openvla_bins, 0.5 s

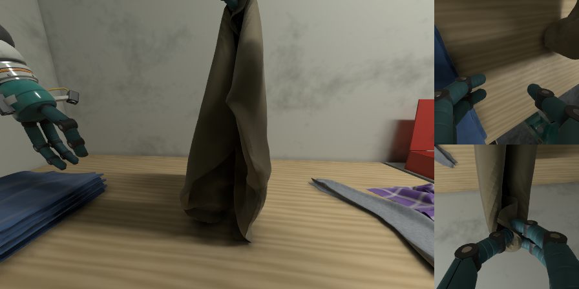R 39 -244 249, 9 45 89, -99 -3 12, 0, tips 0 2 143, 12 12 148, -12 18 144. L -293 22 313, 45 86 23, 83 -30 -47, 56, tips 0 37 145, 12 -36 147, -12 -36 147. Base. Head 5 15. Camera 1085, 0 -97 -26

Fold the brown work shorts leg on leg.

133 73 128 159 117 121 0 128 128 128 128 128 128 128 128 128 128 128 128 128 128 128 113 128 128 128 128 128 128 128 128 128 128 128 128 128 128
